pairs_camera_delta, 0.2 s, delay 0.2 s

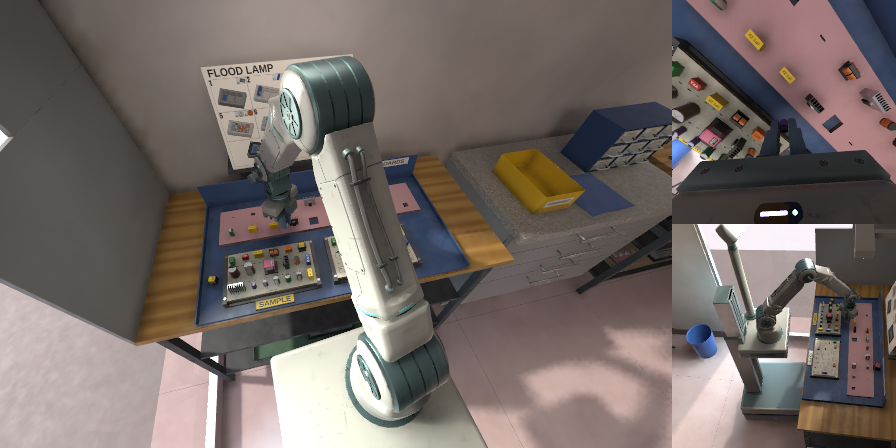R -156 -4 822, -1 63 78, 44 -69 57, 11. Base. Head -18 51. Camera 1530, 0 -63 -78

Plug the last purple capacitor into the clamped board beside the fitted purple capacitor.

position x=+112 y=+36 z=-30 rotation rx=-0.4 ry=+14.2 rz=+16.7 grip=-11 | base forward=+0 left=+0 turn_left=+0.0 | head pan=+0.2 tilt=+0.0
